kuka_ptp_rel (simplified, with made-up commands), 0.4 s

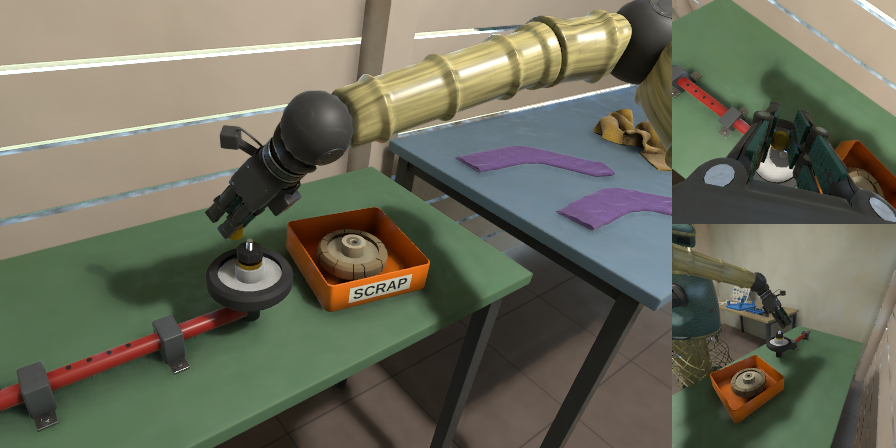R joints 127 45 57 113 74 58 71, 812 -186 212, 62 2 -79, 3 -100 0, 21. Torso joints 578. Camera 347 275 628, 43 -72 -54, -82 -56 9

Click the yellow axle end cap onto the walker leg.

PTP_REL {A1 -0.25, A2 0.32, A3 -0.39, A4 -0.93, A5 -0.24, A6 -0.36, A7 -0.63}
GRIP(0.0)
